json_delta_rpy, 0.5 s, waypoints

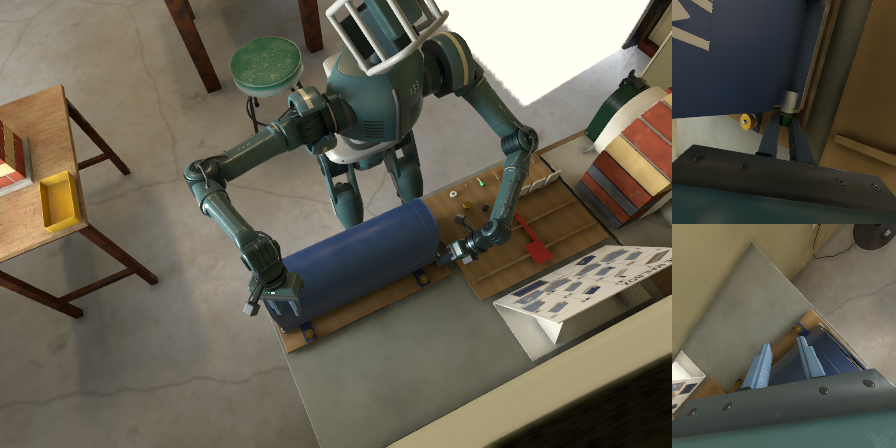R 473 -473 1067, 29 0 -96, -53 -83 -16, 36. L 449 8 795, -21 -57 -79, 1 81 -59, 14. Base. Camera 825 -420 2023, -47 13 -87, 42 90 -9

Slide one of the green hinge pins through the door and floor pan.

{"right": {"position": {"x": 0.1, "y": 0.0, "z": 0.0}}, "left": {"position": {"x": -4.7, "y": -0.7, "z": 0.0}, "rotation": {"roll": 0.0, "pitch": 0.0, "yaw": -0.1}, "grip": 0.08}, "base": {"forward": 0.0, "left": 0.1, "turn_left": 0.0}}
